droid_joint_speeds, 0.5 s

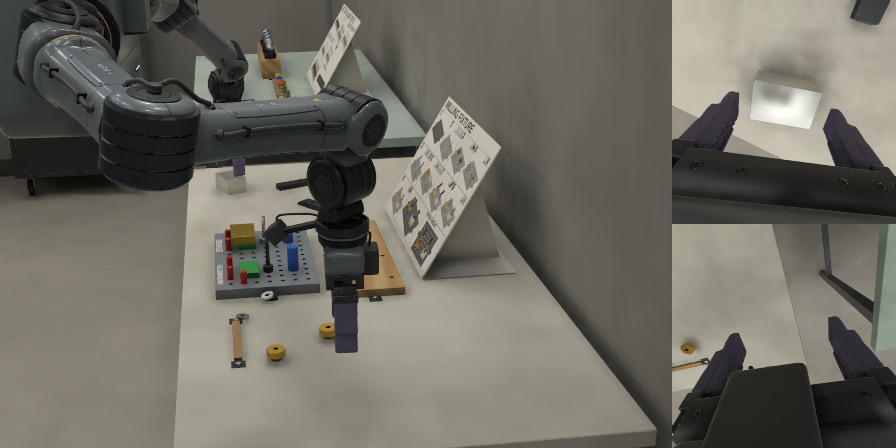R joints 75 67 -85 114 -84 -9 136, 401 -355 200, 0 0 -100, 0 -100 0, 94. L joints 38 82 -96 42 -40 34 -85, 174 826 63, 0 0 -100, 48 -88 0, 94. Torso joints 568. Base. Camera 349 -1533 793, 3 93 -35, 100 -4 -2

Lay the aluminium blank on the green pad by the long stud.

[0.00, 0.00, 0.00, 0.00, 0.00, 0.00, 0.00, 0.00, -0.06, -0.08, -0.01, -0.09, 0.06, 0.05, 0.03, 0.00, 0.000, 0.000, 0.000, 0.000]
